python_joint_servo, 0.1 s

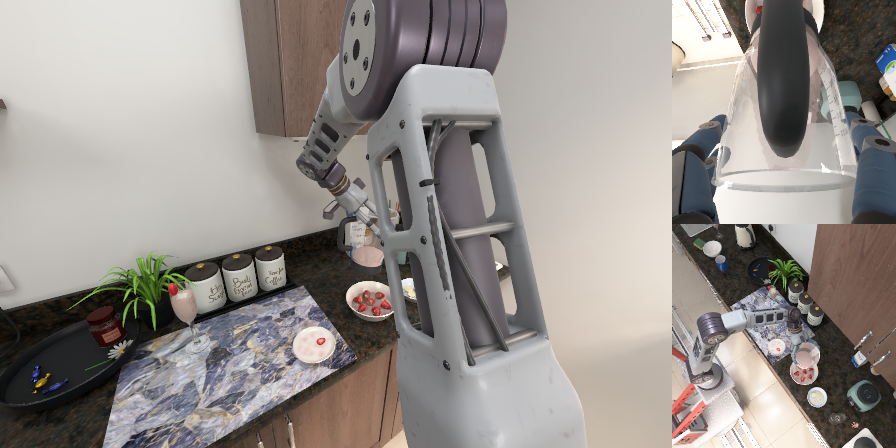R joints 13 22 96 -46 67 15, 730 -286 337, -9 -66 -75, 99 -12 -1, 114, tips 19 -63 149, 18 67 148, -18 72 144, -18 -68 146. Torso joints 514. Base. Camera 232 142 611, 78 -48 -40, -52 -85 0
arm.servo_j([0.224, 0.376, 1.679, -0.804, 1.161, 0.260])
arm.gripper.move(0.114)
arm.move_thumb(0.019, -0.063, 0.149)
arm.move_index(0.018, 0.067, 0.148)
arm.move_middle(-0.018, 0.072, 0.144)
arm.move_ring(-0.018, -0.068, 0.146)
torso.move(0.514)
base.move(0.000, 0.000, 0.000)

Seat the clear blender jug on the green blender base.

arm.servo_j([0.225, 0.374, 1.676, -0.800, 1.163, 0.255])
arm.gripper.move(0.100)
arm.move_thumb(0.019, -0.018, 0.147)
arm.move_index(0.017, -0.008, 0.138)
arm.move_middle(-0.019, 0.034, 0.149)
arm.move_ring(-0.019, -0.024, 0.149)
base.move(0.000, -0.008, 0.000)
